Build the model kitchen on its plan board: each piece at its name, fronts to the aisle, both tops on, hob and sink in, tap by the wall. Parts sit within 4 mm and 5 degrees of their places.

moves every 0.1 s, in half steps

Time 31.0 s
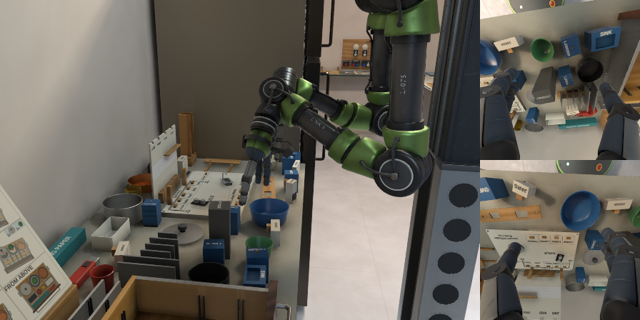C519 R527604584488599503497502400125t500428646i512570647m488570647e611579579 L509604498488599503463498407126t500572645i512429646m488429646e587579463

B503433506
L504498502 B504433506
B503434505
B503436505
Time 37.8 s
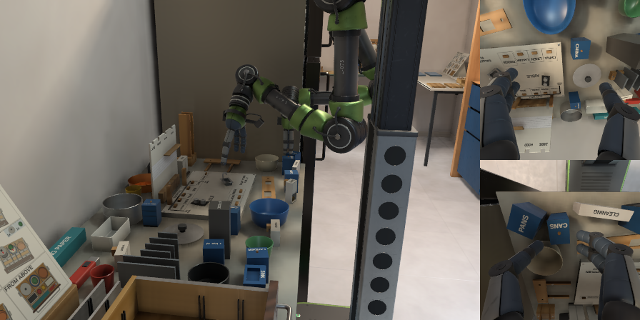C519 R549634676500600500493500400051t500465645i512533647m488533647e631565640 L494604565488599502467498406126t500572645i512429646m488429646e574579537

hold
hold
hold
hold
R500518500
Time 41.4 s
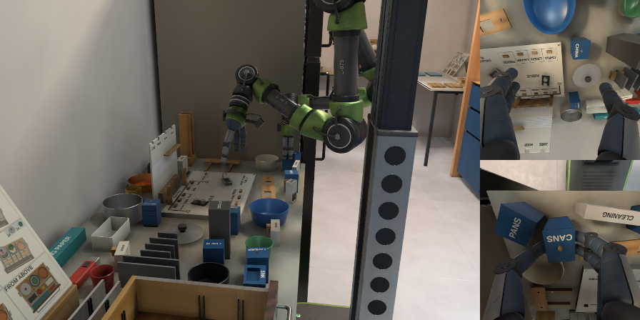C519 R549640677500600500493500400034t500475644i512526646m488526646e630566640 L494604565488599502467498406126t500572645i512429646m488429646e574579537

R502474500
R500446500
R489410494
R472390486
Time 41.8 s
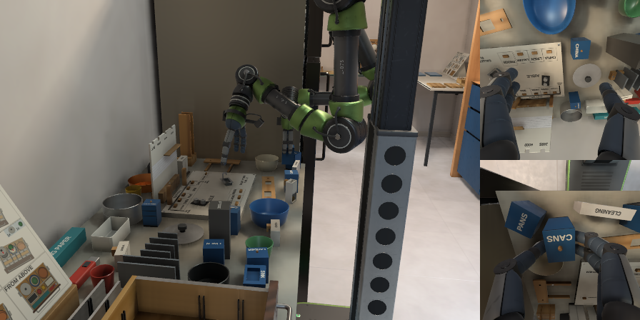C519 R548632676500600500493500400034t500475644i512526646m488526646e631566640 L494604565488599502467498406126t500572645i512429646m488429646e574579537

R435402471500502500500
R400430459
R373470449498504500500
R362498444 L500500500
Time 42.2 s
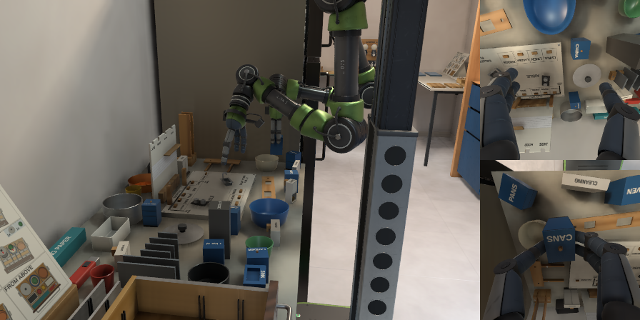C519 R533621670500600500492500400034t500475644i512526646m488526646e620572649 L494604565488599502467498406126t500572645i512429646m488429646e574579537

R356514441498504500500
R355520439498504500500
R355520439498504500500
R357520439
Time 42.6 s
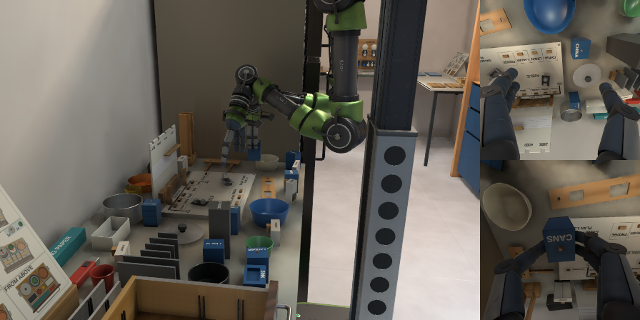C519 R510625661500600499490499401034t500475644i512526646m488526646e596579652 L494604565488599502467498406126t500572645i512429646m488429646e574579536

R357520439498504502500
R356522441
R356522441500504502500
R356522441500504502500
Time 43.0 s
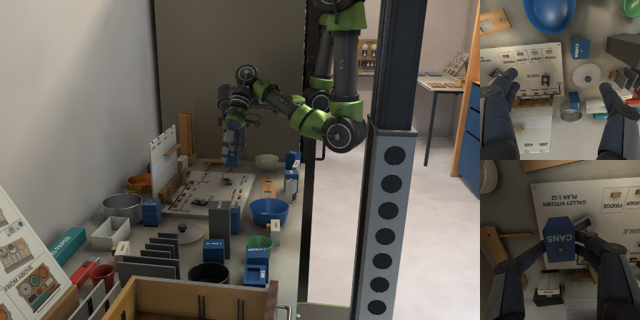C519 R487629652500600499488499401034t500475644i512526646m488526646e573579649 L494604565488599502467498406126t500572645i512429646m488429646e574579536

R356520441500504502500
R358520441498504502500
R364520444498504502500
R377522450
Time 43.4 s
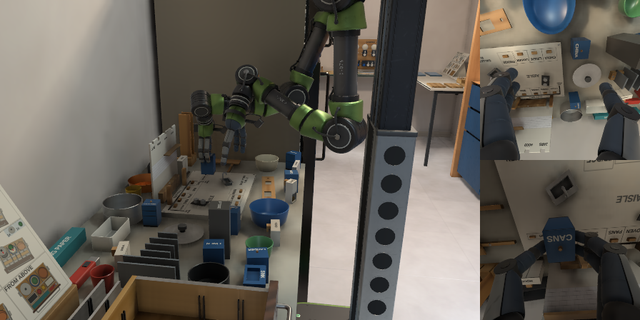C519 R464633642500600499486499401034t500475644i512526646m488526646e549573644 L494604565488599502467498406126t500572645i512429646m488429646e574579536

R410526462
R447530477
R477524489
R494514497
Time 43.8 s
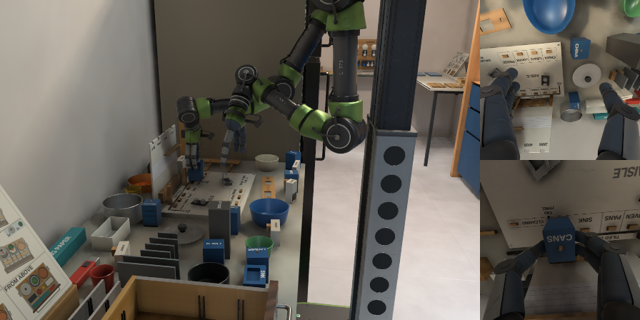C519 R455637638500600498485498401034t500475644i512526646m488526646e536566641 L493604565488599502467498406126t500572645i512429646m488429646e574579536

R500506500t500519494i500482494m500482494
R502502500
hold
hold
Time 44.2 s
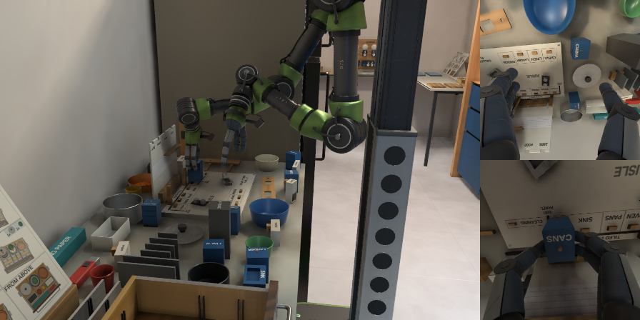C519 R455638638500600498485498401034t500474645i512525646m488525646e535566640 L494604565488599502467498406126t500572645i512429646m488429646e574579536

hold
hold
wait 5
R504500502
R504500502500502502500
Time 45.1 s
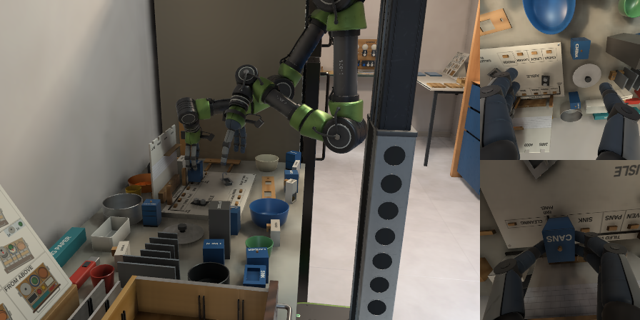C519 R455638638500600498485498401034t500474645i512525646m488525646e536566640 L494604565488599502467498406126t500572645i512429646m488429646e574579536

R504504501
R502504500
R502506500
R502508500
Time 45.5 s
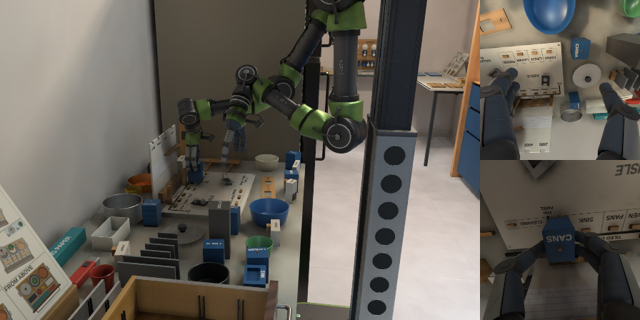C519 R455639638499600498484498401034t500474645i512525646m488525646e536566641 L494604565488599502467498406126t500572645i512429646m488429646e574579536

R502510500
R502510500
R502510500
R504508501
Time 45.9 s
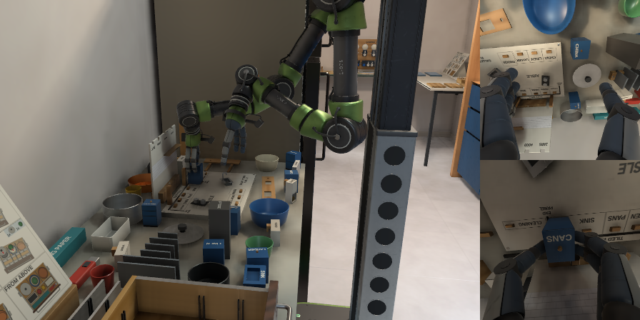C519 R455641638499600498485498401034t500474645i512525646m488525646e535566640 L494604565488599502467498406126t500572645i512429646m488429646e574579536

R504506501
hold
hold
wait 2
R502500500t500510498i500491498m500491498
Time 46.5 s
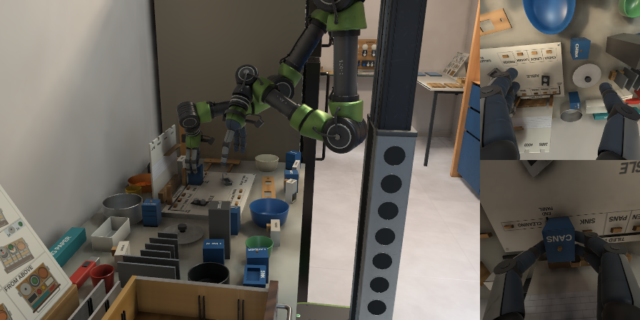C519 R455642638499600498485498401034t500474645i512525646m488525646e535566640 L494604565488599502467498406126t500572645i512429646m488429646e574579536

Rt500499500i500499500m500499500
Rt500499500i500501500m500501500
Rt500498500i500503500m500503500
Rt500498500i500503500m500503500
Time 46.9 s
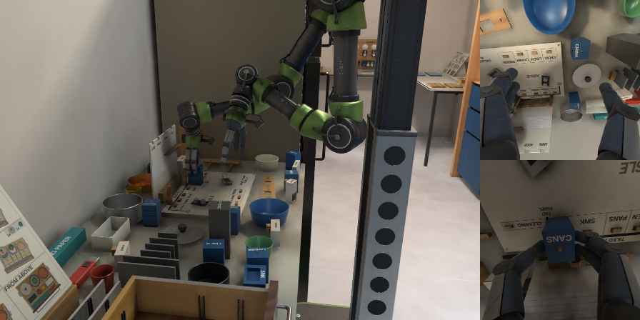C519 R455642638499600498485498401038t500472645i512527646m488527646e535566640 L494604565488599502467498406126t500572645i512429646m488429646e574579536

hold
hold
Rt500498500i500501500m500501500
R502488500t500496500i500504500m500504500
R502472500
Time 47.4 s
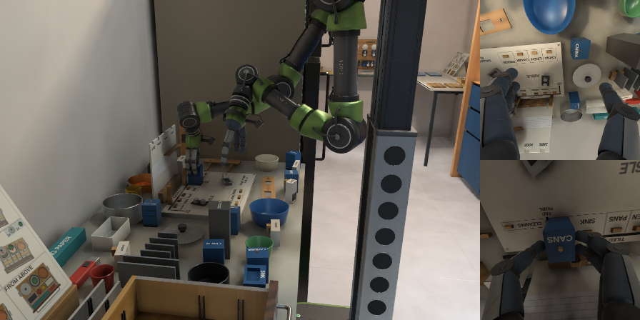C519 R455641638499600498485498401045t500468645i512531646m488531646e535566640 L494604565488599502467498406126t500572645i512429646m488429646e574579536

R502454500
R504440501
R502438500
R502442500
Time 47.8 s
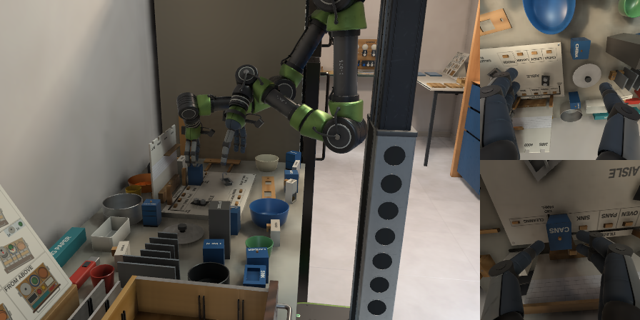C519 R455632638499600498485498401049t500467645i512533646m488533646e537567641 L494604565488599502467498406126t500572645i512429646m488429646e574579536

R502456500
hold
hold
hold
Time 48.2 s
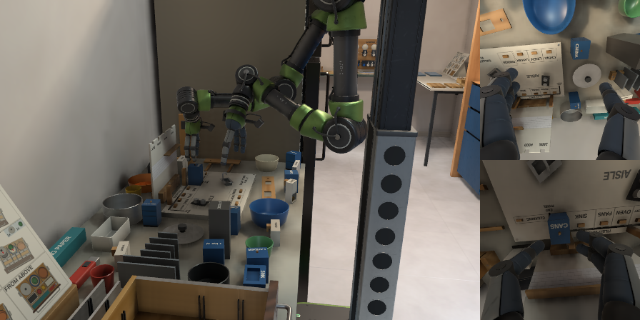C519 R455628638499600498485498401049t500467645i512533646m488533646e537567641 L494604565488599502467498406126t500572645i512429646m488429646e574579536

hold
B500500499
B500503492
B500509480
R502498500 B500516465
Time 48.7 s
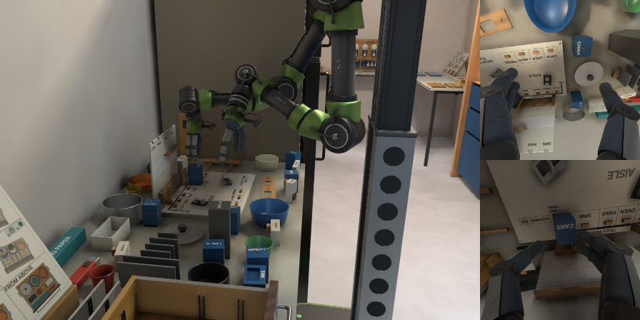C519 R457628642499600498481498402049t500467645i512533646m488533646e538567641 L492604568488599502464498407126t500572645i512429646m488429646e572579535

B501522452
B502527441
B502531433
B502532428
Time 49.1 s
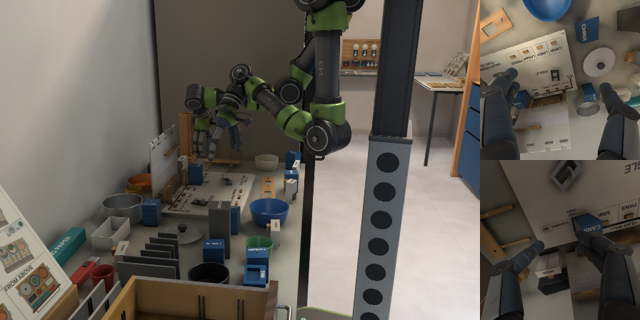C519 R465628654498600498463498407049t500467645i512533646m488533646e544567639 L486604574489599505447498415126t500572645i512429646m488429646e560579529

B502532427
B503531429
B502530434
B502526442
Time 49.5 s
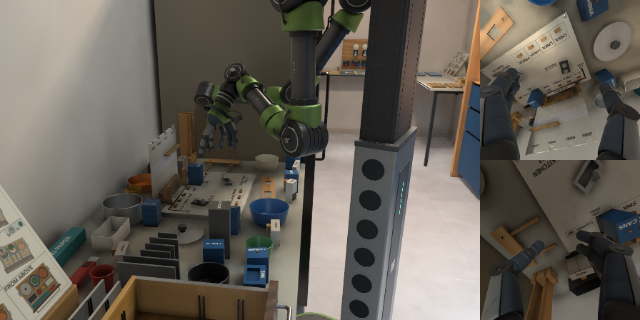C519 R476628667498600499445498417049t500467645i512533646m488533646e551567635 L481604584490599507431498428126t500572645i512429646m488429646e543579525

B501521452
B501515465
B500509480
hold
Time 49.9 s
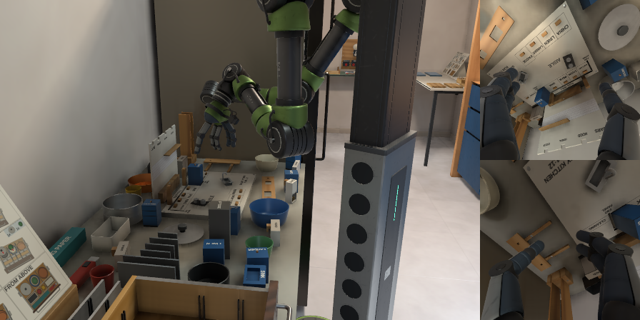C519 R482628671498600499437498422049t500467645i512533646m488533646e555567633 L479604588491599508425498434126t500572645i512429646m488429646e534579524

hold
hold
hold
hold
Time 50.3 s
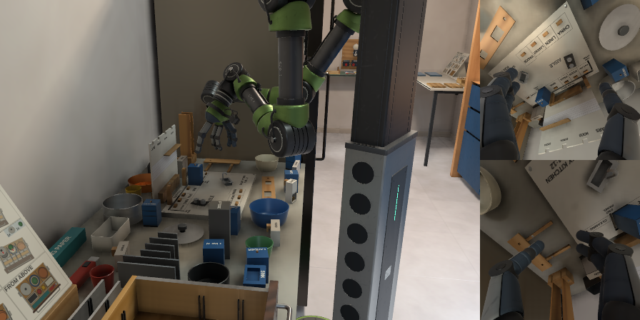C519 R482628672498600499437498422049t500467645i512533646m488533646e555567633 L480604589491599508425498434126t500572645i512429646m488429646e535579524

hold
L491502479504492502500t500492500i500507500m500507500
L481506457506482503500t500487500i500512500m500512500
L466512421508466501500t500488500i500512500m500512500
